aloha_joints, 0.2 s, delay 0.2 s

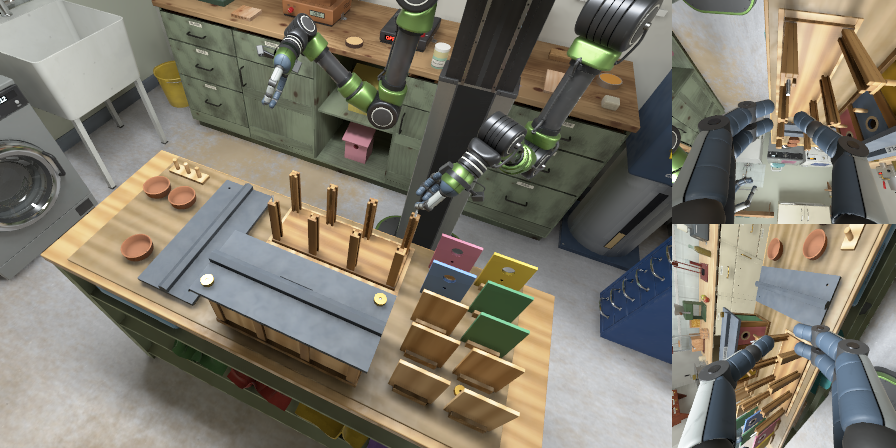R joints 84 -1 132 87 -94 112, 323 -539 322, 72 -12 -68, -68 -33 -66, 21, tips 0 -20 145, 12 19 147, -12 19 147. L joints -27 4 130 5 -86 -142, 445 -47 252, -2 -50 -86, 100 -4 0, 21, tips 0 20 145, 12 -19 146, -12 -19 146. Torso joints 724. Base. Camera 1119 -36 936, -59 -20 -78, -38 93 4
[-0.475, 0.065, 2.276, 0.079, -1.498, -2.481, 0.17, 0.000, 0.020, 0.145, 0.012, -0.019, 0.146, -0.012, -0.019, 0.146, 1.471, -0.013, 2.302, 1.512, -1.649, 1.955, 0.17, 0.000, -0.020, 0.145, 0.012, 0.019, 0.147, -0.012, 0.019, 0.147, 0.724, 0.000, 0.000, 0.000]

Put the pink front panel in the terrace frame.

[-0.478, 0.065, 2.278, 0.076, -1.499, -2.479, 0.17, 0.000, 0.020, 0.145, 0.012, -0.019, 0.146, -0.012, -0.019, 0.146, 1.476, -0.013, 2.301, 1.515, -1.652, 1.954, 0.17, 0.000, -0.020, 0.145, 0.012, 0.019, 0.146, -0.012, 0.019, 0.146, 0.724, 0.019, 0.091, -0.023]
